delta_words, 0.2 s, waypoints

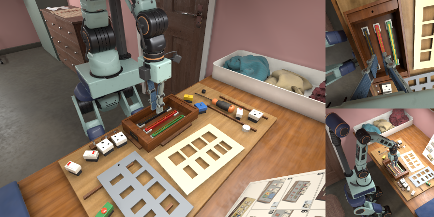R -27 396 525, 1 100 0, 68 -1 -73, 18. Base. Camera 1278, -1 61 79, 100 1 0

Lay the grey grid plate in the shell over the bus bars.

R left 4 up 2 near 60 tipaway 0 open 7 B500500500
